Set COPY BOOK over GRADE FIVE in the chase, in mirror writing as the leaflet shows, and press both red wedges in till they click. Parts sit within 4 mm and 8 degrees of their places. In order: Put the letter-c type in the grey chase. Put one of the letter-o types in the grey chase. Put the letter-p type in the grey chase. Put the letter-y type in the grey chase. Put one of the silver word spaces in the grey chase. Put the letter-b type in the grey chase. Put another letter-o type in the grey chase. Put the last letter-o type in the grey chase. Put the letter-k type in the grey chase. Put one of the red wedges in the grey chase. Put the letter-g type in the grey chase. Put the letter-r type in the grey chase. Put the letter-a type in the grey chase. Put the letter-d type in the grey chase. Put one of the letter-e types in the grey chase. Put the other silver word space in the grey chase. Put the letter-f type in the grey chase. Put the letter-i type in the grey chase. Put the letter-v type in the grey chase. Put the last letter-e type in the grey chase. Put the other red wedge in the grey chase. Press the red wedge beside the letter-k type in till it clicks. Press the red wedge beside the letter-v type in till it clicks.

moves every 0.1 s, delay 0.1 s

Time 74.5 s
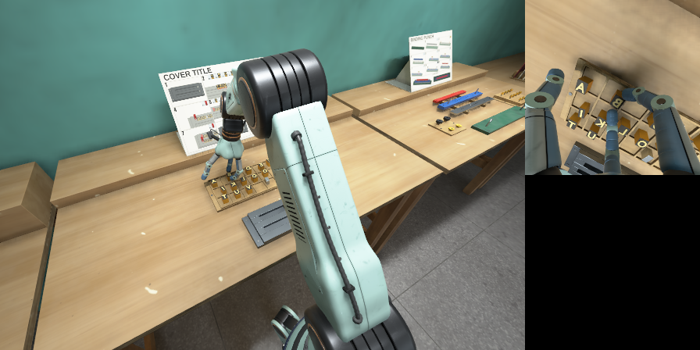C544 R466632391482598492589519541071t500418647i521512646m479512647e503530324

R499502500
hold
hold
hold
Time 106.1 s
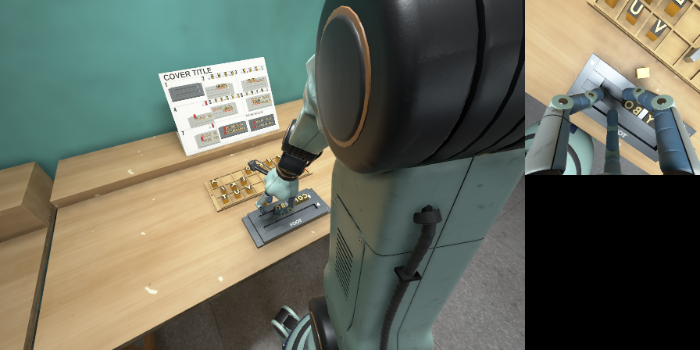C544 R503626349476597504580518557030t500481645i522512646m479512647e519507281

R500500504497495502500t500514492
R499500506496492503500t500513492
R499500508494490504500t500513491
R499500510493488504500t500512491
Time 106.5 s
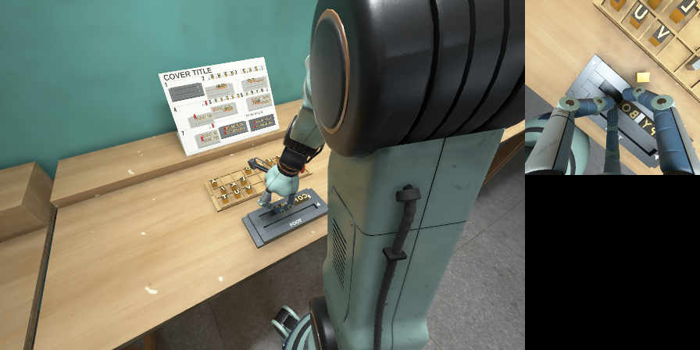C544 R503626351471596496573525564019t500498636i522512646m479512647e519509288

R498501512493487504500t500510492
R498501514492486504500t500509493
R497501516491486504500t500508494
R497502517491486503500t500508492
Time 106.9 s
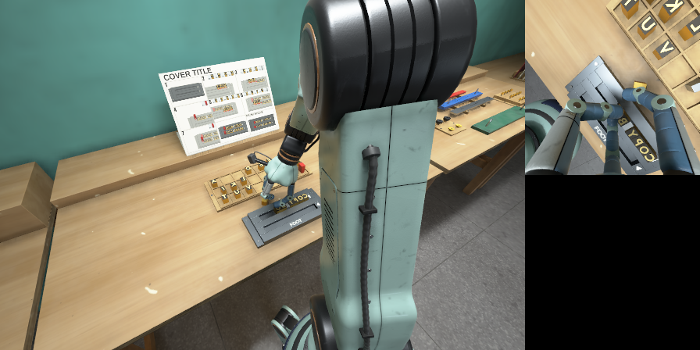C544 R502626356469593480559535573023t500509627i522513646m479512647e519512299

R496503516491485503500t500508492
R496503515490485502500t500508492
R497503514491486502500t500508492
R497504512492488501500t500507491
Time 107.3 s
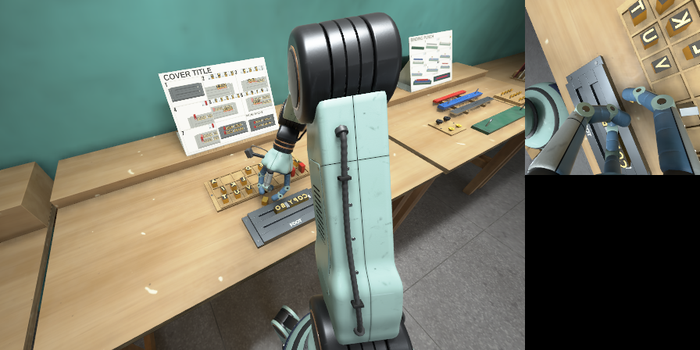C544 R501627362472588460541548578030t500519618i522513646m479512647e518519315

R497504509492489501500t500507491
R498504507493490500500t500506492
R499504505495492500500t500504493
R499504503497495500500
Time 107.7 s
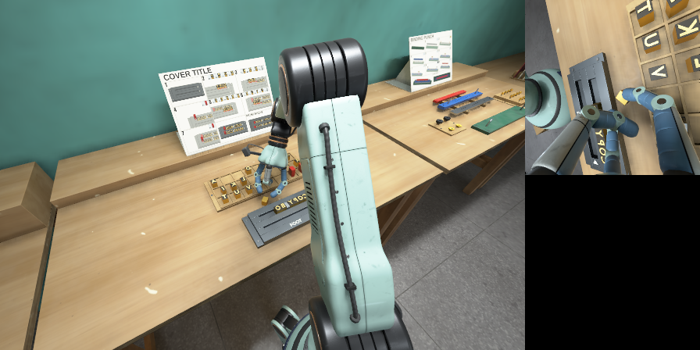C544 R500628366479582446527557577036t500527607i522513646m479512647e516528327

R499504501t500501496
R500503500
R500502500
R500501500
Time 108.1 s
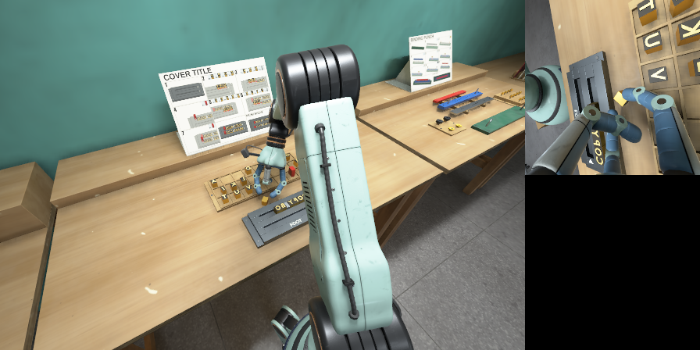C544 R500629366480581445525558577036t500529603i522513646m479512647e516529328

hold
hold
Ri498499500m502499500
hold
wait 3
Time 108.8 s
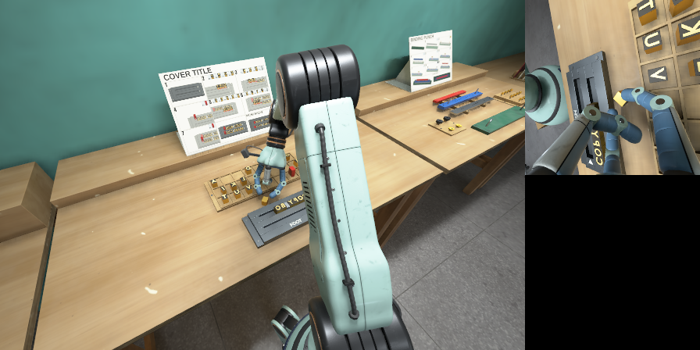C544 R500630366480581445525558577034t500529602i520512646m480511647e516529328

hold
hold
hold
hold
R500507500499500500500
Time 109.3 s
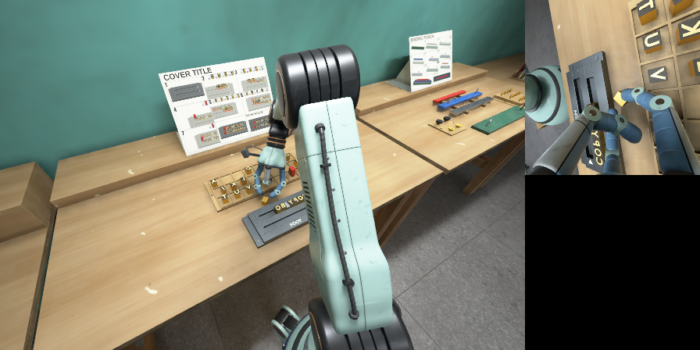C544 R500630366480581445525558577033t500529602i520511646m480511647e516529328

R500513500
R500513501
R500510500
R500506500
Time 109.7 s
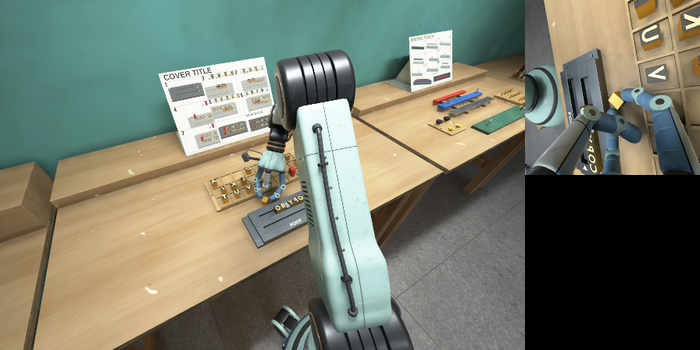C544 R500634366480581444525559577033t500528603i520511646m480511647e516531331

R500504500
hold
Ri500501501
Ri501502501
Ri501502502
Ri499501501m504498501
